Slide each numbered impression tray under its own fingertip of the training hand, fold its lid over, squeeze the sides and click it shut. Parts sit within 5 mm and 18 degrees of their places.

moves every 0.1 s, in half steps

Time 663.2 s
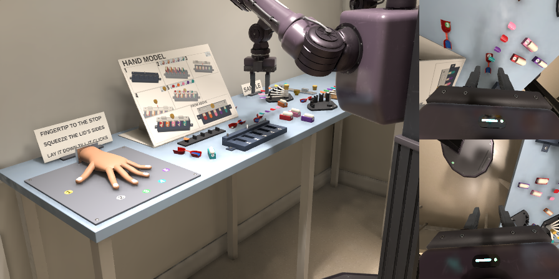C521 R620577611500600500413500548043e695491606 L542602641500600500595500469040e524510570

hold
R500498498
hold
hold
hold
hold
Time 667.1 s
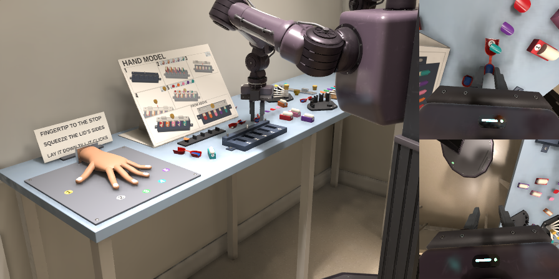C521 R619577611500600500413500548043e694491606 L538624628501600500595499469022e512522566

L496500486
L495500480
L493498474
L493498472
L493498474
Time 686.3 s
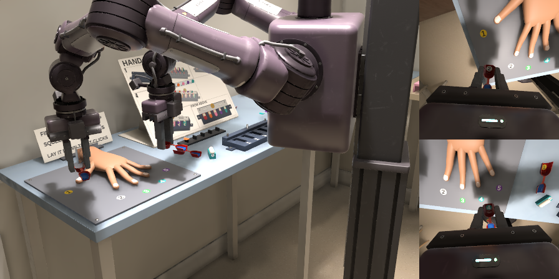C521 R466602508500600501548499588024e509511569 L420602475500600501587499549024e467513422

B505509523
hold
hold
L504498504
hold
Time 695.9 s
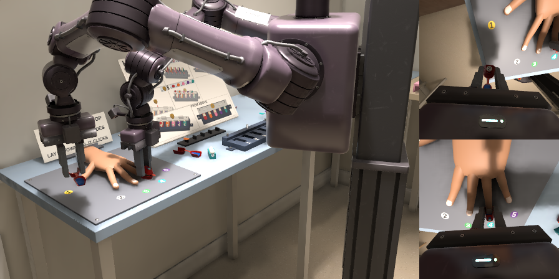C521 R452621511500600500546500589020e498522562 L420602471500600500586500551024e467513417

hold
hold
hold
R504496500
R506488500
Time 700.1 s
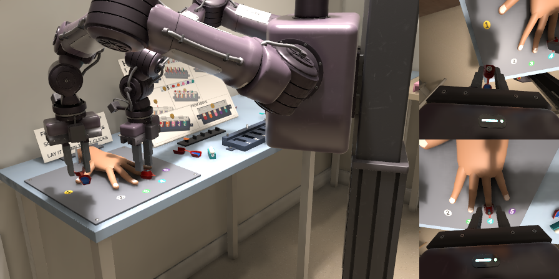C521 R452615511500600500546500589031e499519563 L424602473500600500587500549024e468512416

R511420526 L569496538500510500500
R522436557 L569498538500508500500
R531462583e540472567 L563500534500506500500
R531484589e540484569 L547500528500506500500
R529494581e536494561 L531498519
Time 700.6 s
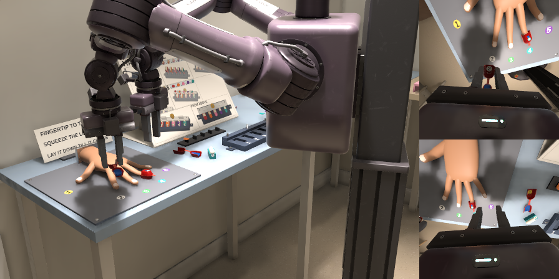C521 R458601527500600500546500589031e509510578 L440602483500600500590500543024e468511417

R524500559e528498543 L516498507500502500500
R515500539
R509498520
hold
hold
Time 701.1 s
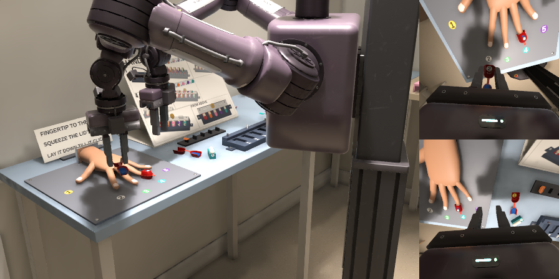C521 R461601537500600500546500589031e514509585 L442602484500600500591500542024e468511417

hold
hold
L500514506
L498532510
L496548512500502500500
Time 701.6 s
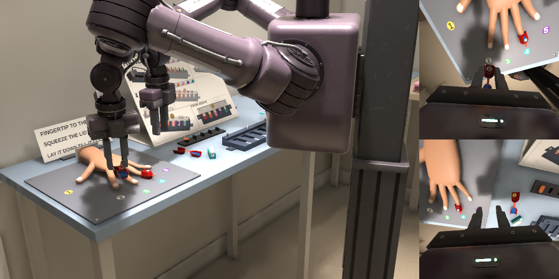C521 R461601537500600500546500589031e514509585 L441605485500600500591500542024e467513418

L494556514
L494558512e483522529
L496552508
L500542506
L502532504
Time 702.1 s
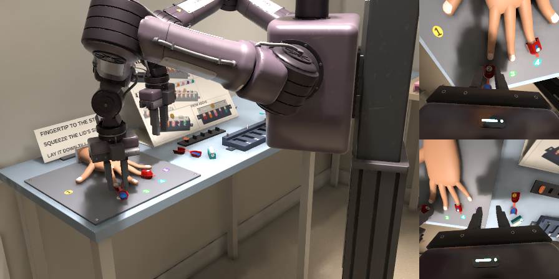C521 R461601537500600500546500589031e514509585 L440620487500600500591500541024e463519424

L500520504
L498510506
L496502510
L497502516
L495502520
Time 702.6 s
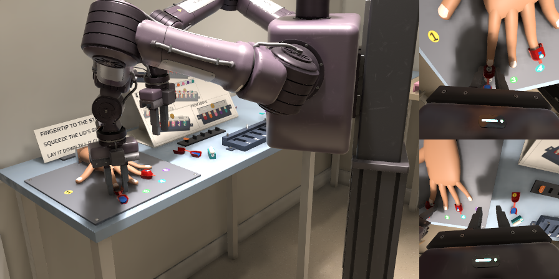C521 R461601537500600500546500589031e514509585 L439623490500600500591500541025e462521427

L495500518
L495500516
L496500514
L498500512
L498498510
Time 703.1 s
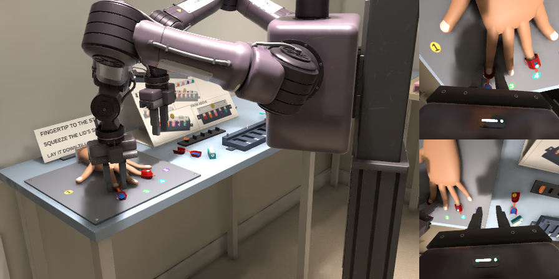C521 R461601537500600500546500589031e514509585 L437623494500600500591500541025e461521431

hold
hold
L500496502
L500496500500500500510
hold
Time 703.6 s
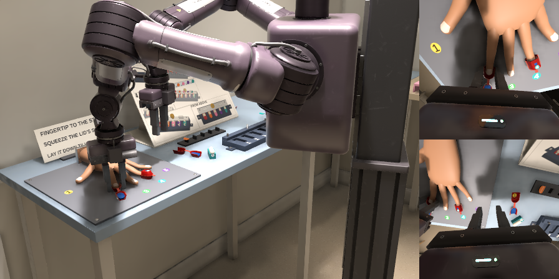C521 R461601537500600500546500589031e514509585 L437623494500600500591500541024e461521431

hold
L502496502
hold
hold
L504498496
L511496482
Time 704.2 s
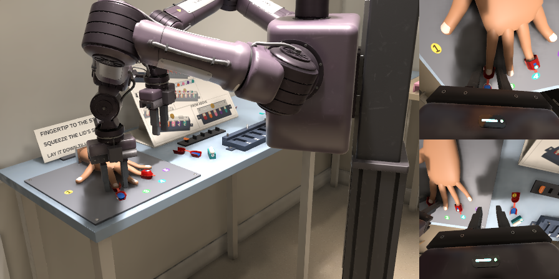C521 R461601537500600500546500589031e514509585 L437623494500600500591500541034e461521431

L519494463
L522494453
L522494451
L521496459
L515496471
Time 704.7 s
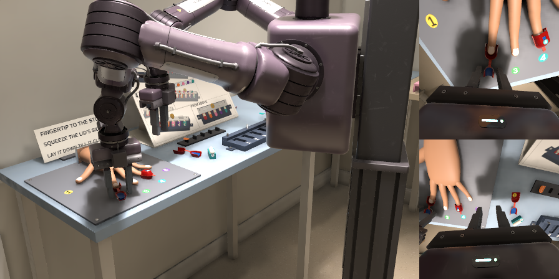C521 R461601537500600500546500589031e514509585 L442622483500600500591500541034e464520419

L509498484
hold
hold
hold
L502498502500500500497
L502498502500500500496
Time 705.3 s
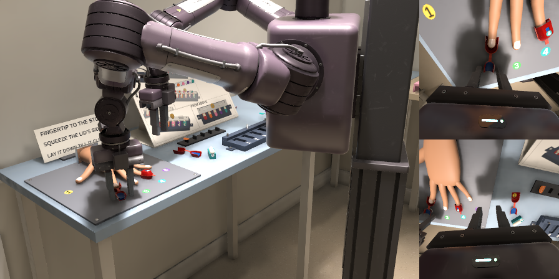C521 R461601537500600500546500589031e514509585 L443622481500600500591500541034e464520417

L502498500
hold
L502498500500500502497
hold
L502498500500500500497
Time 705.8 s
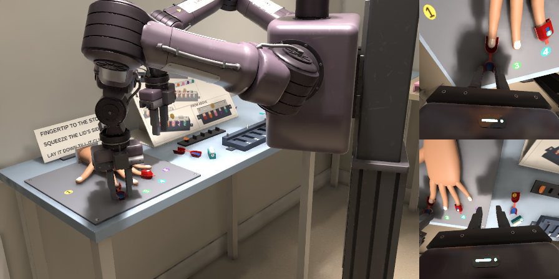C521 R461601537500600500546500589031e514509585 L443622481500600500591500541024e464520417

hold
L502500500500500500497
hold
L502500502500500500497
hold
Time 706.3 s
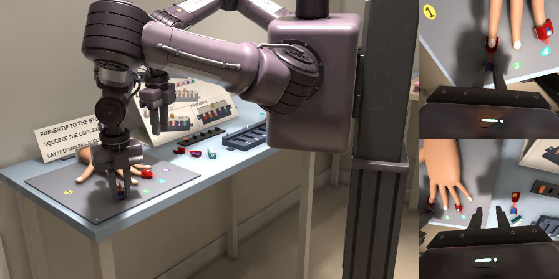C521 R461601537500600500546500589031e514509585 L443622481500600500591500541020e464520417

L502496500
L502490502
L500484504
L498478506
L496474512
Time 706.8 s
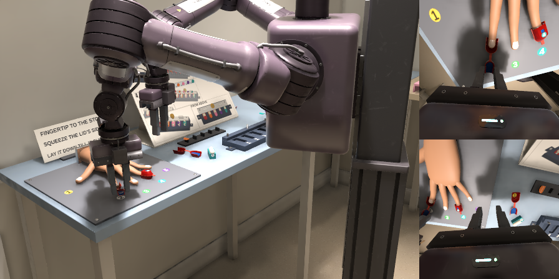C521 R461601537500600500546500589031e514509585 L442618481500600500591500541020e465519417

L495474518
L493476522e499482524
L493482524e497486530
L491490528
L489496530
